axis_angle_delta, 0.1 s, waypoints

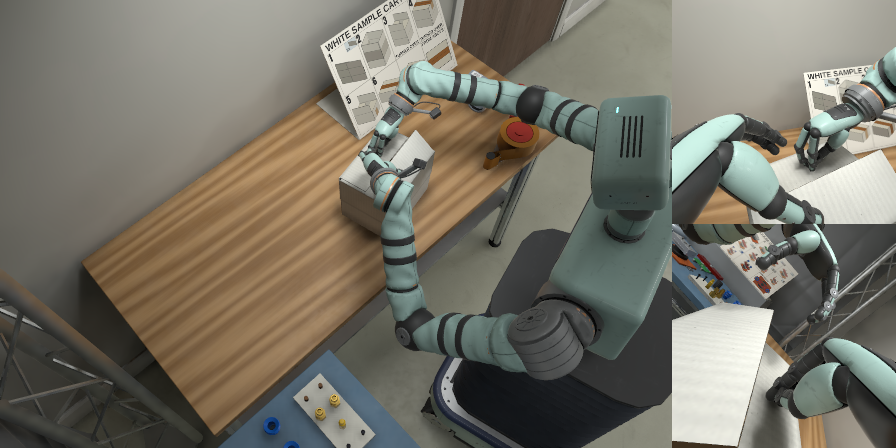R 585 -98 184, 7 37 -93, 16 91 38, 0, tips 11 41 102, 17 37 103, 4 42 105. L 529 -33 262, -1 -67 -74, -99 10 -8, 71, tips 12 3 104, 18 -81 105, 3 -81 105. Base. Camera 148 694 1419, 29 -40 -87, -84 -54 -4

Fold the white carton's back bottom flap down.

right position: 0.0 0.0 -0.3; rotation: -0.85 0.07 0.52 0.9; thumb: 0.6 2.4 -1.5; index: -0.2 -1.8 -1.1; middle: 0.1 -1.1 -0.6
left position: 2.3 0.4 -1.4; rotation: 0.43 -0.90 -0.10 4.5; gripper: 7.1; thumb: 0.0 0.0 0.0; index: 0.0 0.0 0.0; middle: 0.0 0.0 0.0
base: 0.0 0.0 0.0
